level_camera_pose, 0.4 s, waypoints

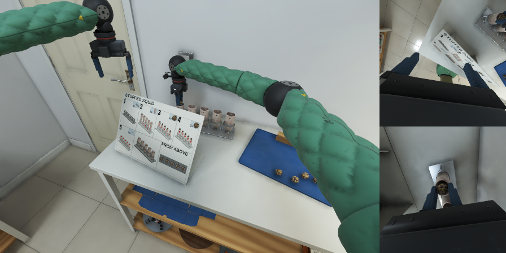R -56 491 816, 1 100 0, 34 0 94, 27. L -295 263 653, 0 100 0, 100 0 0, 110. Base. Camera 637, 0 63 77, 100 0 0
R486623454501600500534500594027 L426566413500600500600500500110 B500500500

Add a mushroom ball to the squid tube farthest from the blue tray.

R486623454501600500534500594026
